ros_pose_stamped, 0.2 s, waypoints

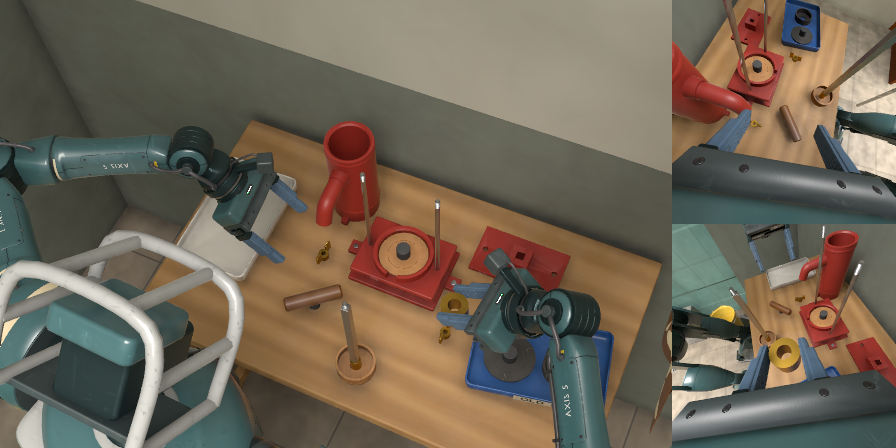R 437 -176 239, -5 76 -65, 100 7 0, 40. L 429 130 174, 15 -62 -77, -96 -27 2, 88. Base. Camera -92 -484 1532, 36 35 -86, 58 -81 -9
right_pose: {position: {x: 0.4375, y: -0.1760, z: 0.2394}, orientation: {x: -0.619, y: -0.664, z: -0.287, w: 0.306}}
right_gripper: {position: 0.0395}
left_pose: {position: {x: 0.4288, y: 0.1298, z: 0.1744}, orientation: {x: 0.750, y: -0.566, z: 0.265, w: 0.216}}
left_gripper: {position: 0.0880}
base: {forward: 0.0000, left: 0.0000, turn_left: 0.000}

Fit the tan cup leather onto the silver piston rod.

right_pose: {position: {x: 0.4151, y: -0.1401, z: 0.2762}, orientation: {x: -0.580, y: -0.691, z: -0.278, w: 0.330}}
right_gripper: {position: 0.0297}
left_pose: {position: {x: 0.4723, y: 0.1568, z: 0.1907}, orientation: {x: 0.760, y: -0.564, z: 0.252, w: 0.199}}
base: {forward: -0.0001, left: 0.0000, turn_left: 0.000}
